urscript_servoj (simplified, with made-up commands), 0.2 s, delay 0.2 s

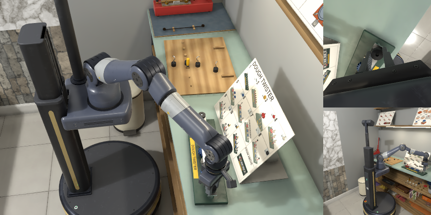R joints 55 67 36 0 77 -6, 429 -530 80, 0 0 -100, -76 -65 0, 30. Torso joints 503. Base. Camera 192 -1176 1162, 7 70 -71, 99 -12 -2
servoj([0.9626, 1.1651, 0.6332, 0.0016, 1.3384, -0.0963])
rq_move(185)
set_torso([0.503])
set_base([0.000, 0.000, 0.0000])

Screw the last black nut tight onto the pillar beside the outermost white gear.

servoj([0.9629, 1.1649, 0.6337, 0.0075, 1.3402, 0.7955])
rq_move(199)
set_base([0.000, 0.000, 0.0001])
